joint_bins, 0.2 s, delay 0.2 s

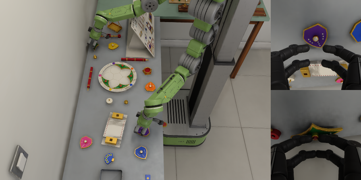R joints -3 30 8 37 157 62 89, 678 -192 29, 38 -7 -92, 18 98 0, 10, tips 18 -14 130, 18 12 130, -18 6 127, -18 -7 127. L joints 53 -17 28 82 47 -107 -125, 335 444 48, 23 -7 -97, 26 96 0, 25, tips 18 21 131, 18 -21 131, -18 -20 130, -18 20 130. Torso joints 826. Base. Camera 341 1064 1269, 2 -58 -82, -100 -3 0

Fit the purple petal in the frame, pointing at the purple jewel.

109 119 139 139 102 157 161 0 128 128 128 128 128 128 128 128 128 128 128 128 128 128 128 128 128 128 128 51 128 128 128 128 128 128 128 128 128 128 128 128 128 128 128 128
